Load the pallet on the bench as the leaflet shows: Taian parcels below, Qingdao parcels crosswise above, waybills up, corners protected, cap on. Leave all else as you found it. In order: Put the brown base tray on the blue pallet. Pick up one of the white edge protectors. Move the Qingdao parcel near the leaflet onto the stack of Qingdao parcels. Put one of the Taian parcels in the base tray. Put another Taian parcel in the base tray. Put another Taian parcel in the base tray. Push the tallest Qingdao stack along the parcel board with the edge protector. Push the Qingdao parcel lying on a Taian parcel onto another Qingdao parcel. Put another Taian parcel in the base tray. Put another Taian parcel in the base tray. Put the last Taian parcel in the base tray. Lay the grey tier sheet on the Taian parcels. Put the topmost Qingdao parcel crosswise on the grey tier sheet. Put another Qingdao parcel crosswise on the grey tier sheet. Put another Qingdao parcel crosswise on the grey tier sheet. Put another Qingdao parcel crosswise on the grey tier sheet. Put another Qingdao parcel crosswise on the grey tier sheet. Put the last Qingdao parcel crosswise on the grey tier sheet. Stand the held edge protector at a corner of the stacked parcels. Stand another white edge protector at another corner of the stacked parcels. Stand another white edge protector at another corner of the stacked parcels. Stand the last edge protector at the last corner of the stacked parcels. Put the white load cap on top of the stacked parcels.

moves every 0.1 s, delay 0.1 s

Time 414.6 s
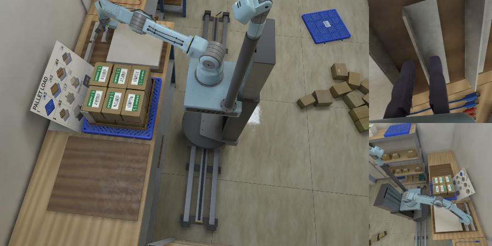C567 R375836553479598502403479512019e445762500

R507511499
R508505499
R506500499
R503500499
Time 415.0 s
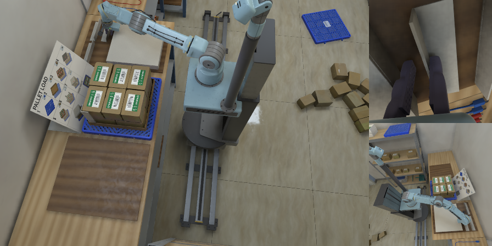C567 R377840552479598502403479512019e444762500

hold
R500500500
R500500500500500500481
hold
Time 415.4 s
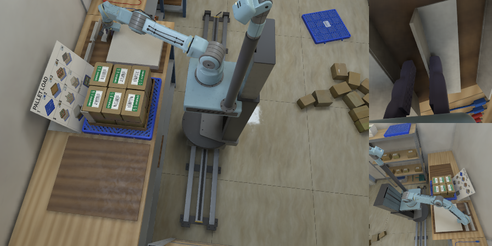C567 R378840552479598502403479512019e444761499

R500500500
hold
hold
hold
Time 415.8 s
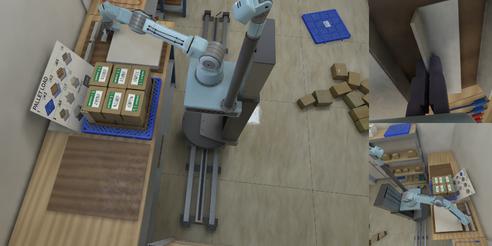C567 R378840552479598502403479512002e444761499

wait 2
R502481500
R504461499
R504443499
R502436500
